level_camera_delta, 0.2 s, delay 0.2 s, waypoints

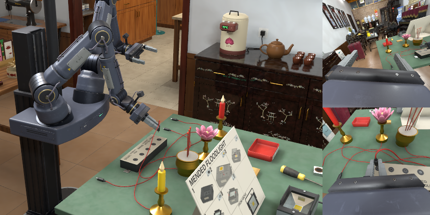R -1 838 1713, 80 53 -26, -31 0 -95, 11. L -51 647 2177, 84 7 -54, -53 33 -78, 110. Base. Camera 1722, 1 40 92, 100 -2 0

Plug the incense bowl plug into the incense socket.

R500505498500500501489 L500500500500500500500 B500500500
